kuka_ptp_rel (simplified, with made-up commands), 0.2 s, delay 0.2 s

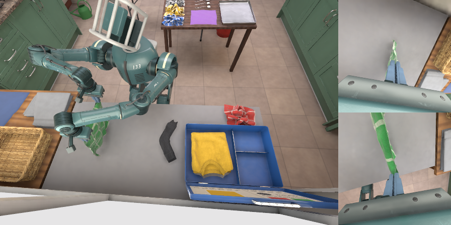R joints 126 31 -95 114 120 -97 67, 345 -105 1019, 4 -14 -99, 24 -96 14, 2. L joints 102 -5 -74 43 -89 101 64, 562 -46 1020, 5 -15 -99, 25 -95 16, 2. Torso joints 280. Base. Camera 638 452 1725, -42 -18 -89, -31 95 -5

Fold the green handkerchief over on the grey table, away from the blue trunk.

R: PTP_REL {A1 -2.73, A2 -2.06, A3 0.69, A4 0.90, A5 -1.98, A6 2.80, A7 2.90}
R: GRIP(1.7)
L: PTP_REL {A1 -1.99, A2 4.15, A3 -0.67, A4 6.32, A5 -0.22, A6 0.12, A7 1.77}
L: GRIP(0.0)
